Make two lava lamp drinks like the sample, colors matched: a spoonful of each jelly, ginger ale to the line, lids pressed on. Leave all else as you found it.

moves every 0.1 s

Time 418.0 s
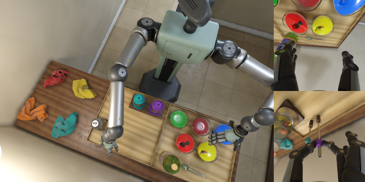C575 R449754231474594477565500424010t500485644i523578645m500513646r477578645e475677321 L627737230484586452594500467126t500575645i523426647m500426646r477426647e694691308

R504463506500498500500
R512465512500493500500
R521470521500487500500e474477520
R530474528500481500500
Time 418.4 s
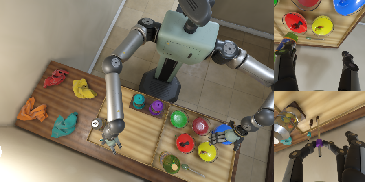C575 R457740237477594474575500434010t500485644i523578645m500513646r477578645e469666328 L627737230483586452594500467126t500575645i523426647m500426646r477426647e694691308

R536477533500477499500
R540478535500475499500
R542477535500474500500
R543477535500474500500e487479525
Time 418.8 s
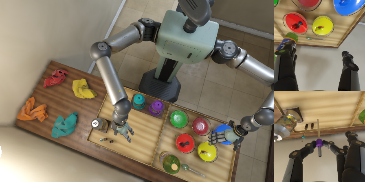C575 R475731251488593467594500467010t500485644i523578645m500513646r477578645e457658341 L627737230484586452594500467126t500575645i523426647m500426646r477426647e694691308

R543478536501474499500e490479524
R542478536501474499500
R542477536501473499500
R542477536500473499500
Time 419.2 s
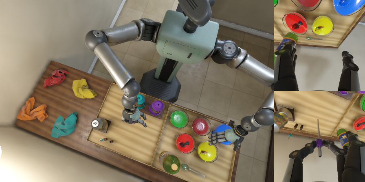C575 R494721265501594465600500505010t500485644i523578645m500513646r477578645e452650352 L627737230483586452594500467126t500575645i523426647m500426646r477426647e694691308

R543477535500473499500
R543477535501473500500e501487511
R543477536501473500500e503487509
R543478535500473499500e504489507
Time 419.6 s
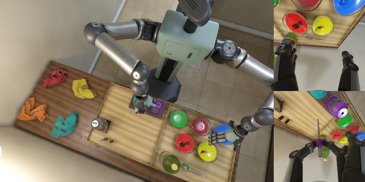C575 R513712280515594468590501543010t500485644i523578645m500513646r477578645e452645358 L627737230483586452594500467126t500575645i523426647m500426646r477426647e694691308

R542478534500474499500e505489505
R541478534501474499500e507489502
R538482532501476499500e508491500
R528494524501482499500
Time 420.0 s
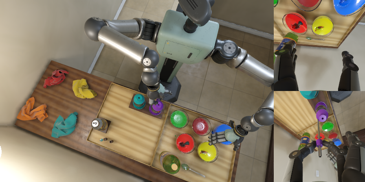C575 R530704293525594476569500572010t500485644i523578645m500513646r477578645e454640360 L627737230484586452594500467126t500575645i523426647m500426646r477426647e694691308

R518503515500488499500
R508509507
R501510503
hold
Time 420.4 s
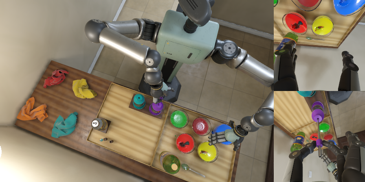C575 R534708295527594478564500577010t500485644i523578645m500513646r477578645e454642358 L627737230484586452594500467126t500575645i523426647m500426646r477426647e694691307

hold
R500499502
hold
hold
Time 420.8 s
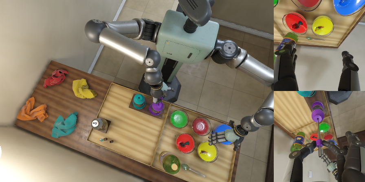C575 R534708295527594478564500577010t500485644i523578645m500513646r477578645e454642358 L627737230483586452594500467126t500575645i523426647m500426646r477426647e694691308

hold
R498500500
hold
hold
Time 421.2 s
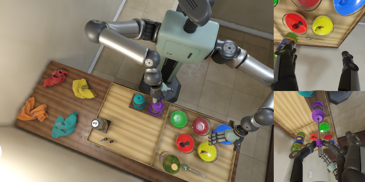C575 R533708295527594478564500577010t500485644i523578645m500513646r477578645e454642358 L627737230484586452594500467126t500575645i523426647m500426646r477426647e694691308

hold
hold
hold
hold
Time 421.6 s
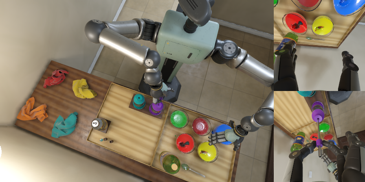C575 R534708295527594478564500577010t500485644i523578645m500513646r477578645e454642358 L627737230483586452594500467126t500575645i523426647m500426646r477426647e694691308

hold
hold
hold
hold
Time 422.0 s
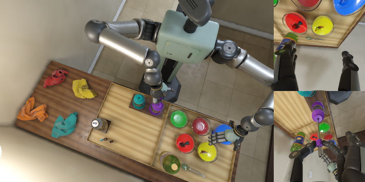C575 R534708295527594478564500577010t500485644i523578645m500513646r477578645e454642358 L627737230483586452594500467126t500575645i523426647m500426646r477426647e694691308

hold
hold
hold
hold
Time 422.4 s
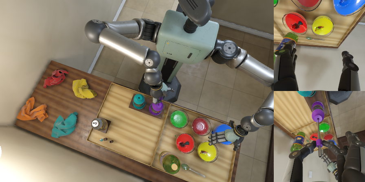C575 R534708295527594478564500577010t500485644i523578645m500513646r477578645e454642358 L627737230483586452594500467126t500575645i523426647m500426646r477426647e694691308

hold
R499500501
hold
R499501500501500499500
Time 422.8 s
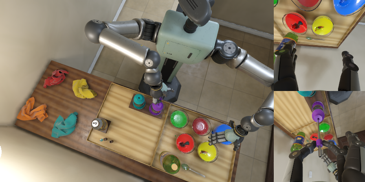C575 R533708295527594478564500577010t500485644i523578645m500513646r477578645e454642358 L627737230483586452594500467126t500575645i523426647m500426646r477426647e694691308

R499502500
R499503500501500499500
R500503501
R500505502
